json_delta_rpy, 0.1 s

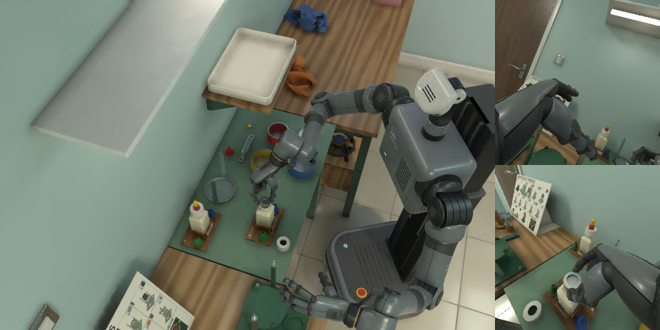R 556 -48 167, -1 48 -88, 99 -13 -8, 18, tips 17 23 123, 26 69 124, 6 45 63, -14 43 56. L 525 331 338, 32 -89 -31, -91 -20 -36, 96, tips 17 13 122, 29 -106 124, 6 -107 125, -18 -107 121. Base. Camera 734 793 1564, -9 -58 -81, -98 19 -3

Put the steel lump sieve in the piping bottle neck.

{"right": {"position": {"x": 0.1, "y": 0.0, "z": -2.1}, "grip": 0.02}}
